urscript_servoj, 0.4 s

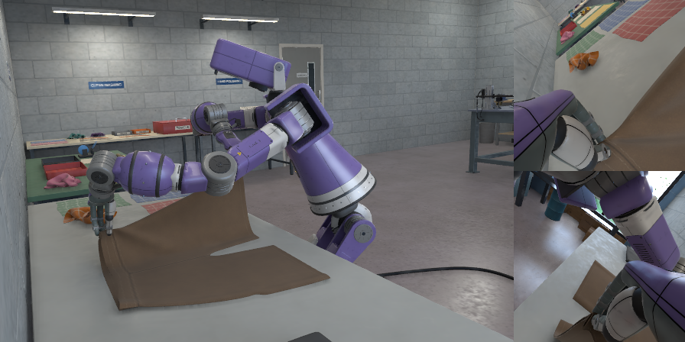R joints 112 20 -80 129 96 -58 -8, 245 110 1010, -4 8 -100, -42 90 9, 0, tips 15 46 121, 18 59 125, 4 56 124, -12 53 122. L joints 85 37 -30 53 78 -84 -66, 625 300 896, 4 2 -100, -42 91 0, 0, tips 18 -42 123, 19 -58 126, 3 -55 125, -12 -49 122. Torso joints 409. Base. Camera 262 1462 1257, -6 -98 -18, -100 7 -5
servoj([1.9574, 0.3473, -1.3932, 2.2463, 1.6783, -1.0129, -0.1328]) # right
rq_move(255) # right
set_thumb([0.015, 0.046, 0.121]) # right
set_index([0.018, 0.059, 0.125]) # right
set_middle([0.004, 0.056, 0.124]) # right
set_ring([-0.012, 0.053, 0.122]) # right
servoj([1.4905, 0.6371, -0.5204, 0.9304, 1.3657, -1.4713, -1.1527]) # left
rq_move(255) # left
set_thumb([0.018, -0.042, 0.123]) # left
set_index([0.019, -0.058, 0.126]) # left
set_middle([0.003, -0.055, 0.125]) # left
set_ring([-0.012, -0.049, 0.122]) # left
set_torso([0.409])
set_base([0.000, 0.000, 0.0000])

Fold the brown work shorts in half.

servoj([1.9494, 0.3546, -1.3275, 2.2415, 1.7238, -0.9869, -0.1494]) # right
set_thumb([0.019, 0.070, 0.108]) # right
set_index([0.020, 0.038, 0.116]) # right
set_middle([0.004, 0.047, 0.120]) # right
servoj([1.4904, 0.6371, -0.5207, 0.9314, 1.3651, -1.4711, -1.1516]) # left
set_thumb([0.019, -0.070, 0.108]) # left
set_index([0.020, -0.036, 0.116]) # left
set_middle([0.004, -0.046, 0.120]) # left
set_ring([-0.012, -0.050, 0.122]) # left
set_base([0.000, 0.000, 0.0001])
